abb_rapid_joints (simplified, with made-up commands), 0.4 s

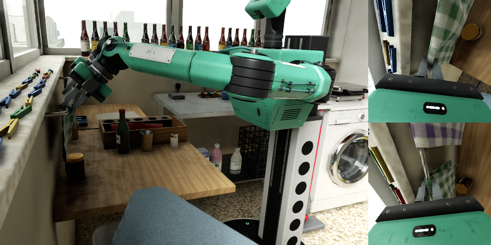R joints 97 24 -88 81 -124 75 -26, 809 -103 260, 70 -5 -71, -71 4 -70, 13. L joints 98 25 -90 79 60 -67 -32, 821 101 259, 70 -5 -71, -71 3 -71, 13. Torso joints 591. Camera 827 925 450, -38 -88 -28, -92 39 3
T_ROB_R: MoveAbsJ [97.0,23.7,-87.8,80.7,-124.4,74.6,-25.7], v10, fine, tool0;
T_ROB_R: g_MoveTo 12.9;
T_ROB_L: MoveAbsJ [98.0,24.9,-89.8,79.2,59.8,-67.2,-32.4], v10, fine, tool0;
T_ROB_L: g_MoveTo 12.5;
Set_torso [590.8];

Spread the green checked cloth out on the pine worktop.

T_ROB_R: MoveAbsJ [97.5,24.2,-87.5,81.8,-124.1,75.3,-25.3], v30, fine, tool0;
T_ROB_R: g_MoveTo 11.7;
T_ROB_L: MoveAbsJ [98.5,25.3,-89.5,80.3,59.9,-68.0,-31.9], v30, fine, tool0;
T_ROB_L: g_MoveTo 11.4;
